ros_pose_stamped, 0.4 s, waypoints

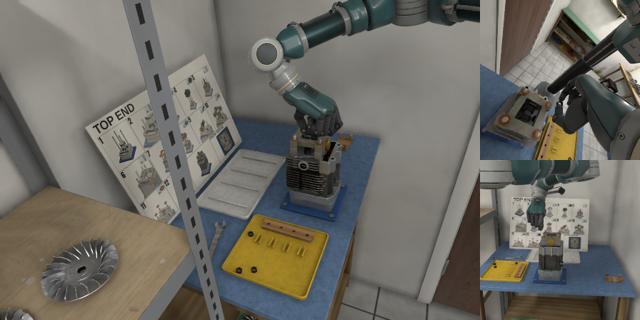R 471 -224 1029, -6 -1 -100, -100 2 6, 2, tips 18 34 106, 18 58 108, 7 45 66, -10 41 59, -22 41 53. Base. Camera 308 440 1443, 41 -72 -57, -90 -43 -10
pose: {position: {x: 0.4713, y: -0.2235, z: 1.0292}, orientation: {x: 0.700, y: -0.714, z: -0.017, w: 0.027}}
gripper: {position: 0.0024}
thumb: {thumb_x: 0.0180, thumb_y: 0.0339, thumb_z: 0.1060}
index: {index_x: 0.0183, index_y: 0.0580, index_z: 0.1077}
middle: {middle_x: 0.0067, middle_y: 0.0445, middle_z: 0.0660}
ring: {ring_x: -0.0096, ring_y: 0.0413, ring_z: 0.0593}
little: {little_x: -0.0215, little_y: 0.0409, little_z: 0.0532}
base: {forward: 0.0000, left: 0.0000, turn_left: 0.000}

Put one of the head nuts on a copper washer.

pose: {position: {x: 0.4741, y: -0.2368, z: 1.0200}, orientation: {x: 0.700, y: -0.714, z: -0.018, w: 0.026}}
gripper: {position: 0.0000}
thumb: {thumb_x: 0.0179, thumb_y: 0.0364, thumb_z: 0.1046}
index: {index_x: 0.0185, index_y: 0.0558, index_z: 0.1064}
middle: {middle_x: 0.0067, middle_y: 0.0440, middle_z: 0.0667}
ring: {ring_x: -0.0097, ring_y: 0.0409, ring_z: 0.0601}
little: {little_x: -0.0211, little_y: 0.0405, little_z: 0.0535}
